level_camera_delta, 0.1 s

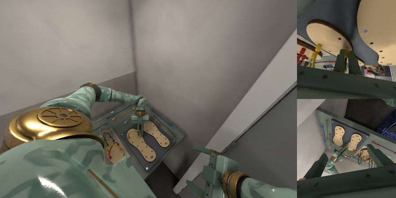R 161 400 123, -31 76 57, -38 45 -81, 100. L -54 588 365, -1 81 -58, 100 0 -1, 11. Base. Head 46 39. Camera 631, 0 63 78, 100 0 0

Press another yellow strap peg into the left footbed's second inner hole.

R500500500 L500503499500500500489
